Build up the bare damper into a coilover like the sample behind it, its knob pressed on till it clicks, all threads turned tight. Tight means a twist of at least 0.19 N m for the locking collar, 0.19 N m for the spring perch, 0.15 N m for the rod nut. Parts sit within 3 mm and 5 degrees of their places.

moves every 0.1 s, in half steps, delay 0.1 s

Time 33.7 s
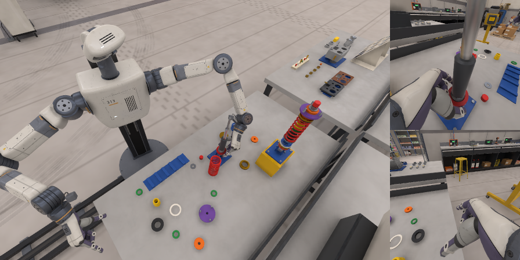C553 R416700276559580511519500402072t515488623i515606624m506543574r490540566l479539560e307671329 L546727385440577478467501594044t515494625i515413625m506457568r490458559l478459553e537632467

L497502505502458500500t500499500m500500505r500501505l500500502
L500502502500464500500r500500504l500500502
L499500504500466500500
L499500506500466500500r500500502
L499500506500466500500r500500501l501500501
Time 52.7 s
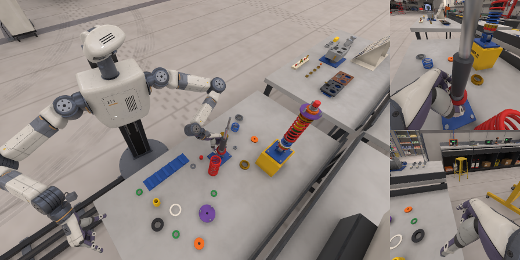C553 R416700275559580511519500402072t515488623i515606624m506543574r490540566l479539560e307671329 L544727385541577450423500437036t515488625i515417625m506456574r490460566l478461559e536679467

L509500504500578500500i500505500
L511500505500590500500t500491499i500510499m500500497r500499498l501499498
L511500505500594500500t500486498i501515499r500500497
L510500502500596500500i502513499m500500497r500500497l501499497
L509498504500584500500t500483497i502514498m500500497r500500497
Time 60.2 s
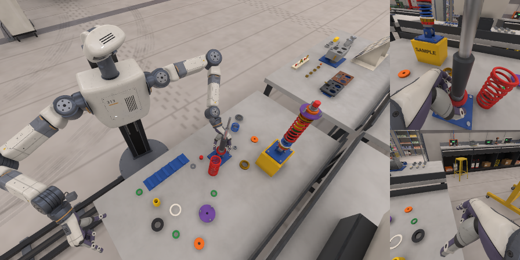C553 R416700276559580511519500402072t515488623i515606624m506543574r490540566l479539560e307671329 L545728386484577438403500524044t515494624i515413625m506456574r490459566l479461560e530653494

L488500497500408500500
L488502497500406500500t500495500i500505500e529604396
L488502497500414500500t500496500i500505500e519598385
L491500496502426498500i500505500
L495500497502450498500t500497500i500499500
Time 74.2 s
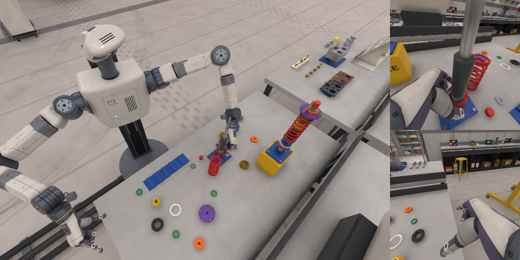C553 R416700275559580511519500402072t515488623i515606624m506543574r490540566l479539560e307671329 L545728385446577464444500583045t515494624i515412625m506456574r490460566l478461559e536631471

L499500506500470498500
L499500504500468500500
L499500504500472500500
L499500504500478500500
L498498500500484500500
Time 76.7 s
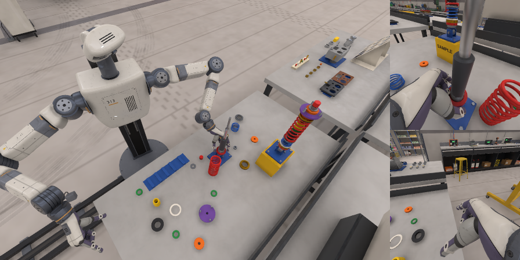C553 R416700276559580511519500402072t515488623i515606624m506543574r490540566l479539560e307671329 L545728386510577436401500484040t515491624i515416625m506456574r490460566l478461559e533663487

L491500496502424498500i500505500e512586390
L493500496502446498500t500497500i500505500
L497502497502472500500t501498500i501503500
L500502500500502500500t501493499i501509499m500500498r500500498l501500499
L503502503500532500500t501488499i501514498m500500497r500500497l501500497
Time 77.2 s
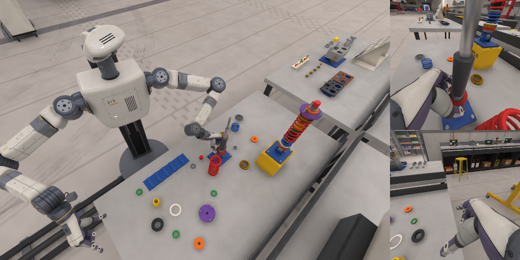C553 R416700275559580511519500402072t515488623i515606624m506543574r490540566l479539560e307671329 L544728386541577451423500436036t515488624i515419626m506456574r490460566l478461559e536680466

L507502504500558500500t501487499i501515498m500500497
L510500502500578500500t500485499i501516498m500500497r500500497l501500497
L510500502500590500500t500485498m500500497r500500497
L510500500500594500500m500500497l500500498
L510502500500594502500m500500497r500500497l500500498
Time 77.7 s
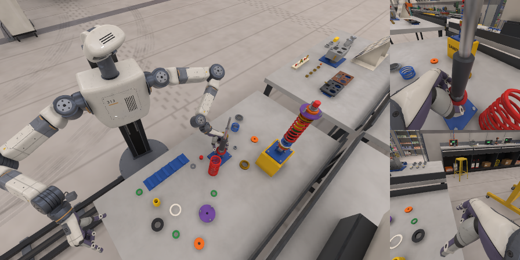C553 R416700276559580511519500402072t515488623i515606624m506543574r490540566l479539560e307671329 L545728386510577436401500485034t515488624i514421625m506456569r490460561l479461555e533660489

L508500500500584502500
L506500499500556500500m500500497r500499497l500499498
L502500498500530500500
L502500498500514500500m500500497l500499498
L502500500500512500500t499485498m500499498r499499499
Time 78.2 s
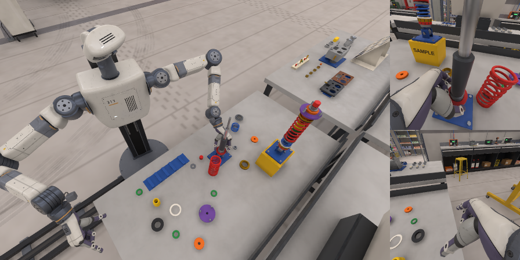C553 R416700276559580511519500402072t515488623i515606624m506543574r490540566l479539560e307671329 L545728386479577440406500534034t516487624i515421625m506456565r490459558l479460553e530652495

L502500500500512500500
L502500500500512502500
L502500500500512502500m500499499r500499499l500499499
L502500500500512500500
L500500498500512500500
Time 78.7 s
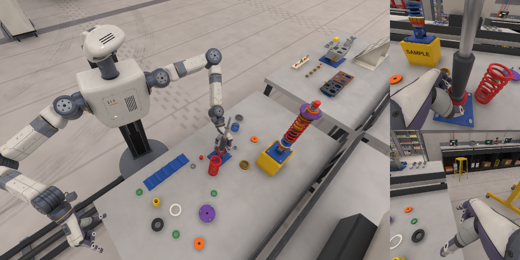C553 R416700276559580511519500402072t515488623i515606624m506543574r490540566l479539560e307671329 L545728386472577442410500544035t515487624i515421625m506455563r490458556l478459551e529651495

L500500500500512500500
L502502500500512500500
L502502500500512500500
L502500500500512500500
L500502500502512500500
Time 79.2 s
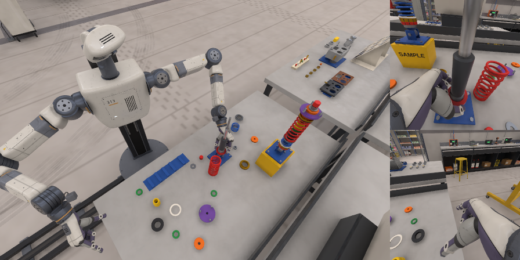C553 R416700276559580511519500402072t515488623i515606624m506543574r490540566l479539560e307671329 L545728386466577445415500553035t515487624i515421625m506455562r490458556l478458551e530650495

L500502500502512500500
L500502500500512500500
L503500503500512502500
L505500507500512500500
L505500505500512500500
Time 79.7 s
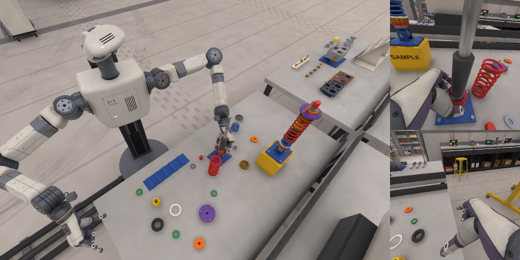C553 R416700276559580511519500402072t515488623i515606624m506543574r490540566l479539560e307671329 L545728386460577449421499561035t515487624i515421625m506455562r490458556l478458551e531647492

L504500501500512498500
L504500499500518500500
L503500497500524500500
L501500494500528500500
L501500494500528500500
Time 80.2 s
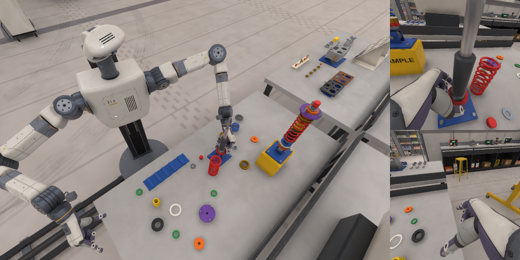C553 R416700276559580511519500402072t515488623i515606624m506543574r490540566l479539560e307671329 L545728386455577454429500570034t516487624i515421625m506455562r490458556l478458551e534637482

L501500496500528500500
L501500496500528500500e508482446
L501500496500528500500e507494459
L503500497500528500500e508502465
L503500495500540500500e511508451
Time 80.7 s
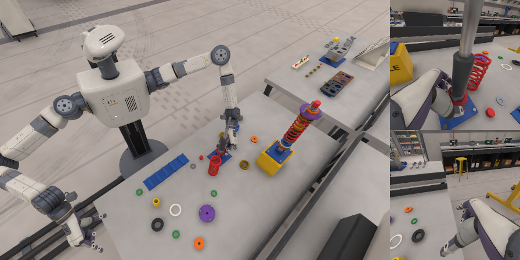C553 R416700276559580511519500402072t515488623i515606624m506543574r490540566l479539560e307671329 L545728385445577467449500586035t515488624i514422625m506455562r490458556l478458551e536629466

L504500491500572500500
L503500488500594500500t499491499i501509499
L501502488502592500500t500499500i500502500
L500500492502564500500t500502500i500498500
L499500496500534500500t500503500i500496500
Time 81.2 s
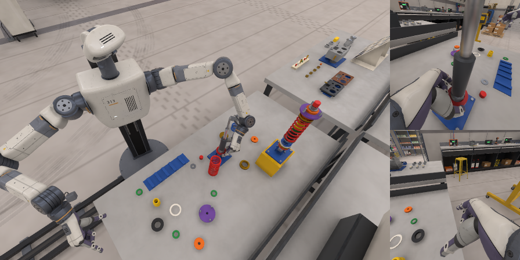C553 R416700275559580511519500402072t515488623i515606624m506543574r490540566l479539560e307671329 L545728385436577501502500600036t515489624i514422625m506455562r490458556l478458551e539634445

Lt499506500i500491500m500501502r500501501l500501501
Lm500502506r500503503l501503503
Lt500502500m500502507r500502506l500501504
L500500500500498500500i500499500m500501507l500501503
L502500502500482500500m500500506r500500503l501500505
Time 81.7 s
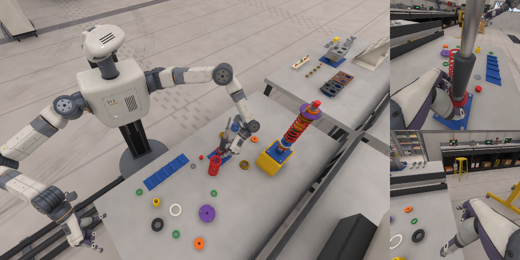C553 R416700276559580511519500402072t515488623i515606624m506543574r490540566l479539560e307671329 L545728384437577511517500599045t515495624i514412625m506457568r490460559l478461553e539636439

L501500506500458500500i501500500r500500502
L502498511498426500500r500500502l501500504
L499498514498404500500r500500502l500500502
L497498514500412500500r500500502e485482632
L494500509500438500500r500500502e487496587
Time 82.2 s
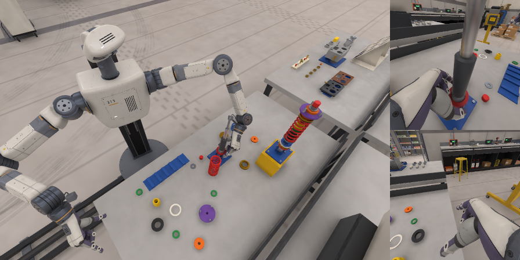C553 R416700276559580511519500402072t515488623i515606624m506543574r490540566l479539560e307671329 L546728385440577478466501594045t515494624i515412625m506457574r490460564l479461559e537631464

L498502502502460500500e489502557
L500504502502468500500
L499502504500470500500
L499500506498470498500
L499498504500470498500
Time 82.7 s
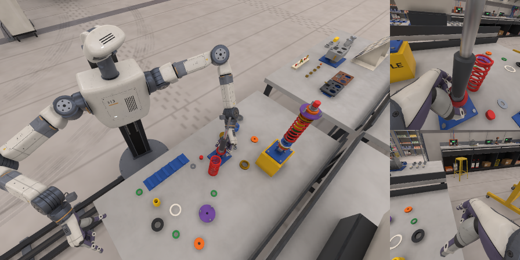C553 R416700275559580511519500402072t515488623i515606624m506543574r490540566l479539560e307671329 L545728385449577461439500579045t515494624i515412625m506457574r490460566l479461559e535633475

L499500504500470500500
L499500504500476500500
L497502503500480502500
L498498500500486500500
L497500497500486500500
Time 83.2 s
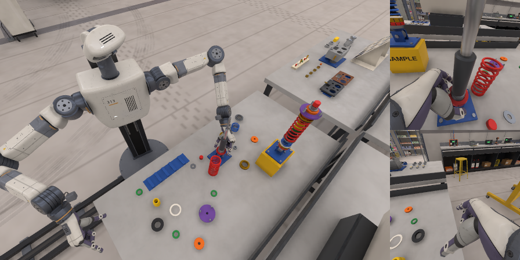C553 R416700276559580511519500402072t515488623i515606624m506543574r490540566l479539560e307671329 L545729386460577450422500562045t515494624i515412625m506457574r490460566l479461559e531647492

L497500497500486500500
L498498500500486500500
L498498500500486500500
L500500500500486500500
L498500500500486500500
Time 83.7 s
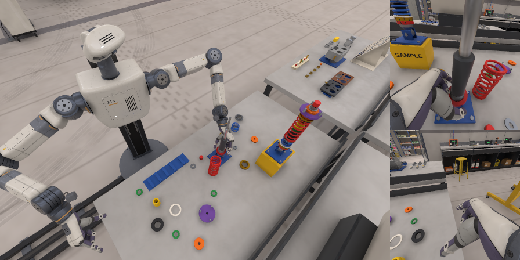C553 R416700276559580511519500402072t515488623i515606624m506543574r490540566l479539560e307671329 L545728386466577446415500553045t515494624i515412625m506457574r490460566l479461559e529650495

L498500502500486500500
L498498502500486500500
L500500502500486500500
L500500500500486498500
L498502500500486500500
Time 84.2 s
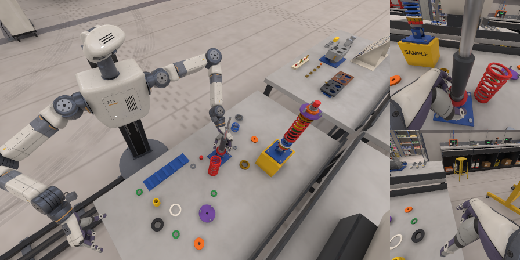C553 R416700276559580511519500402072t515488623i515606624m506543574r490540566l479539560e307671329 L545728386473577442409500542045t515494624i515412625m506457574r490460566l479461559e529651495

L498500500500486500500
L500500502500486500500
L498500502500480500500
L496500501500456500500
L490500500500428500500
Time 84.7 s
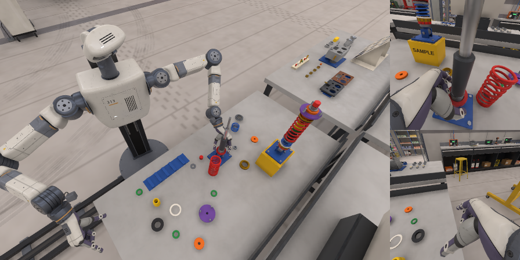C553 R416700276559580511519500402072t515488623i515606624m506543574r490540566l479539560e307671329 L545728386480577439405500531045t515494624i515412625m506457574r490460566l479461559e530652495

L488500499500412500500t500495500i500505500
L488500497500406500500
L490502498500406500500t500495500i500505500e527606395
L491502496500416500500t500496500i500505500e517598387
L491500494502430498500t500496500i500505500e509580395
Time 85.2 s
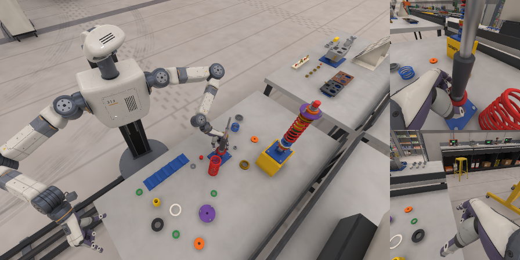C553 R416700276559580511519500402072t515488623i515606624m506543574r490540566l479539560e307671329 L544728386523576439407499464038t515490624i515417625m506457574r490460566l479461559e535670480

L493500496502454500500t500501500i500505500
L497500497502478500500t501494500i500507500
Lt501486499i501516498m500500497r500500497l500500498
L498500500500500500500t502476497i502524496
L500500500500514500500t502478497m500500497r500500497l501500497
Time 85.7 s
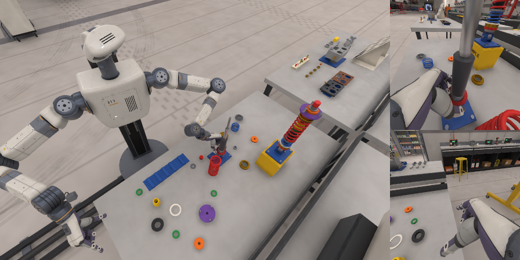C553 R416700276559580511519500402072t515488623i515606624m506543574r490540566l479539560e307671329 L544728386542577451424500435034t515487624i515420626m506457572r490460564l479461558e536681466

L503500503500534500500t502477496i502525495m500500497r500500497
L507502504500558500500m500500497r500500497l501499498
L509502504500580500500m500500497r500500497l500500498
L512502503500592500500t501477496m500500497r500500497l500500498
L512502501500594500500
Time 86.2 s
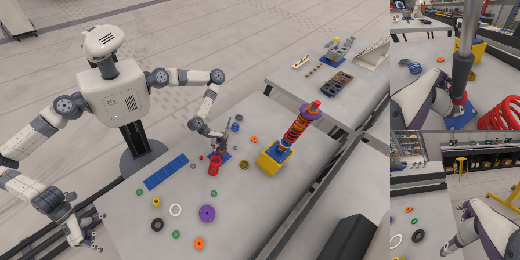C553 R416700276559580511519500402072t515488623i515606624m506543574r490540566l479539560e307671329 L544728386523577440407500464033t515487624i514421625m506456568r490460560l479460555e535670479

L513502499500594500500m500500497r500499498l500499498
L511502498502594502500
L509502498500576502500
L505500497500546502500m500499498r500499499l500499498
L502500498498522500500
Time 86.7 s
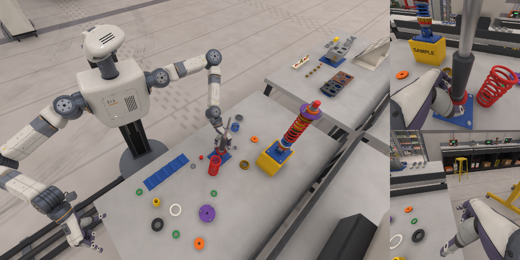C553 R416700276559580511519500402072t515488623i515606624m506543574r490540566l479539560e307671329 L545728386474577442409500541033t516487625i515421625m506456564r490459558l479459552e529651495

L500502498500514500500
L500502498500514500500t499476495m500499500r499499499
L502502498500512500500
L502502500500512500500
L502502500500514500500
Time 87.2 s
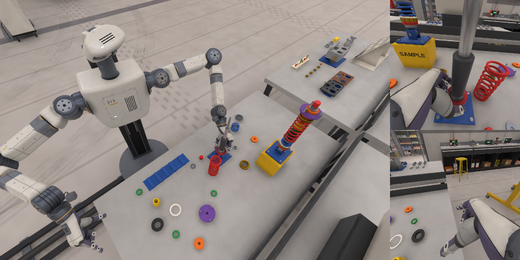C553 R416700276559580511519500402072t515488623i515606624m506543574r490540566l479539560e307671329 L545728386467577445414500552034t515487624i515421625m506455563r490458556l478459551e529650495

L502502500500514500500
L502502502502514502500
L502502500502514502500
L503500503500512500500
L507498508500512498500
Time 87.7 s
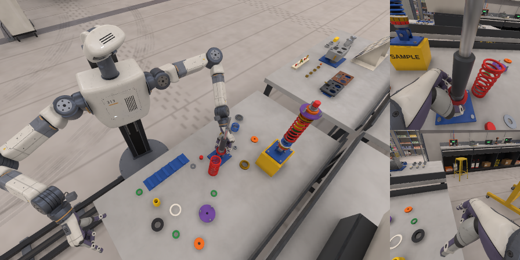C553 R416700276559580511519500402072t515488623i515606624m506543574r490540566l479539560e307671329 L545728386461577449420499561034t515487624i515421625m506455563r490458556l478459551e530648493

L505500503500512498500
L504500499500518500500e519430431
L505500497500526500500
L504500493500534500500
L503500495500538500500e516450401
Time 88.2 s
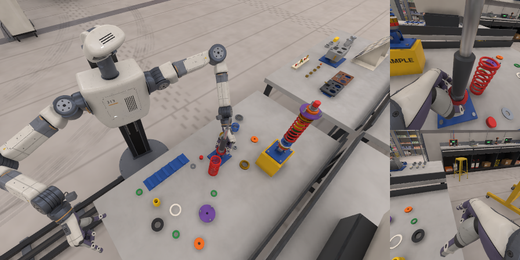C553 R416700276559580511519500402072t515488623i515606624m506543574r490540566l479539560e307671329 L545728386455577454429501571034t516487624i515421625m506455563r490458556l478459551e534636481

L503500495500540500500
L505500495500550500500
L506500491502570500500
L504500491502578500500
L502500490502570500500
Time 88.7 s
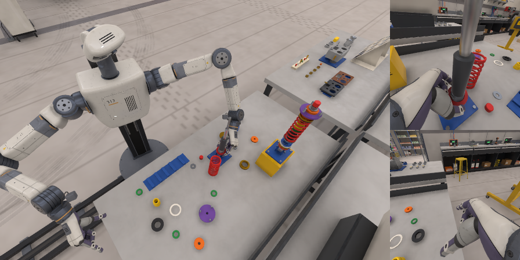C553 R416700276559580511519500402072t515488623i515606624m506543574r490540566l479539560e307671329 L545728385441577475462501593034t516488624i515422625m506455563r490458556l478459551e537628457

L501500494502548500500t498475496r500499499
L500500498502526500500
hold
hold
hold
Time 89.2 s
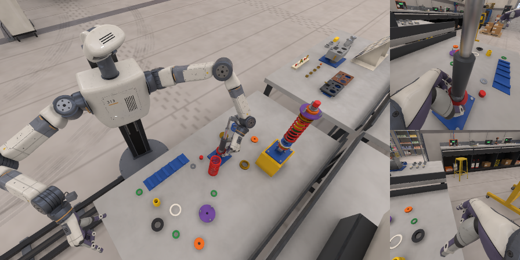C553 R416700276559580511519500402072t515488623i515606624m506543574r490540566l479539560e307671329 L545728385436577498497500600034t516488624i514422625m506455563r490457556l478459551e538631442

hold
hold
L502500500
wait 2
Lt498486498i502513498
Lt500499500i500501500
Lt500502500i500498500
Lt500504500i500497500
Lt500507500i500492500m500501502r500501502l500501501
Lt499505500i500492500m500502506r500501504l500501503
Lt499502500i500495500m500502507r500502507l501502506
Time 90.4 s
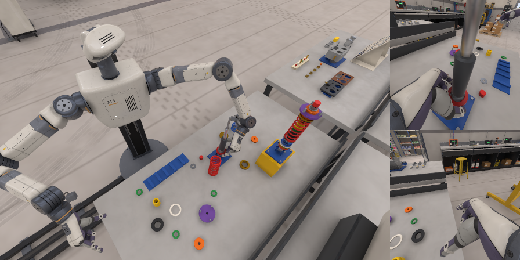C553 R416700276559580511519500402072t515488623i515606624m506543574r490540566l479539560e307671329 L545728385436577499498500600043t516494625i514415625m506455564r490458557l478459551e538632442

Li501499500m500501507
L500500502500492500500t500499500m500500505r500500502
L499500504500474500500m500499504r500500502l500500502
L501500506498450500500r500500502
L500500510498426500500l500500502
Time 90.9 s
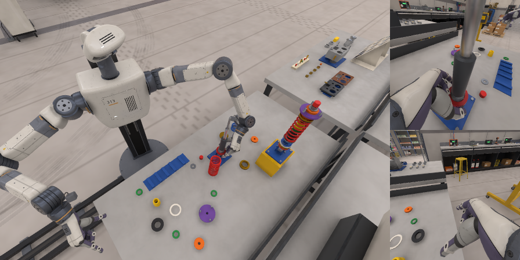C553 R416700275559580511519500402072t515488623i515606624m506543574r490540566l479539560e307671329 L545728385436577495491500600044t515494624i515412625m506457573r490459563l479461557e538630445

L497500512500422500500r500500502
L494500509500440500500l501500502
L497500503500462500500e492508566
L500502502500472500500
L500502502500474500500
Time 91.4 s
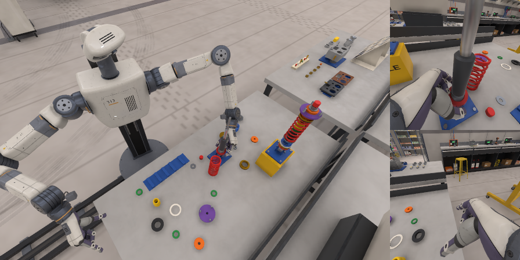C553 R416700276559580511519500402072t515488623i515606624m506543574r490540566l479539560e307671329 L545728386447577463444500583045t515494624i515412625m506456574r490459566l479461560e536629468

L499500504500474500500
L501498506500474498500
L501498504500474498500t500497500i500504500
L499500506502478500500t500496500i500505500
L497502505502484502500t500496500i500505500
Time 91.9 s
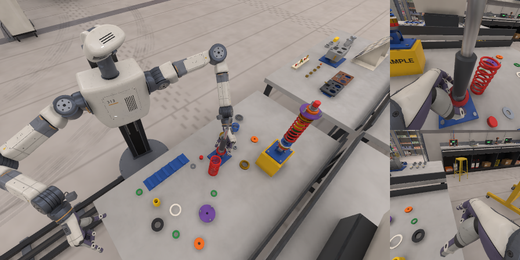C553 R416700276559580511519500402072t515488623i515606624m506543574r490540566l479539560e307671329 L546728386457577453427501568044t515493624i515413625m506456574r490459566l479461560e533639485

L498500502500488500500t500496500i500505500
L495500493498490500500t500496500i500505500
L495498493498490500500i499500500
L497500497500490500500t500497500i500499500
L500498500500488500500t501495500i501507500l500500499
